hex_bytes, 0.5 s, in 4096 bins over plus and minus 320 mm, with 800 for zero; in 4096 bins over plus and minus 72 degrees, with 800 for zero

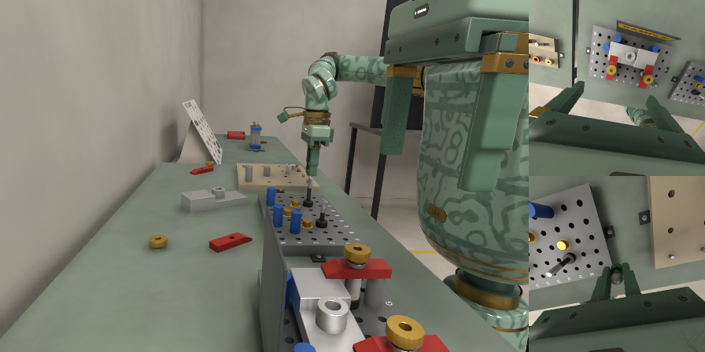R 134 199 843, 0 100 1, -9 -1 100, 21. L 136 45 269, 0 100 1, -10 -1 100, 110. Base. Camera 269, 1 25 97, 100 -6 0

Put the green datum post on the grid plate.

7E67368B6800800800FFF800800800800800800000800800800
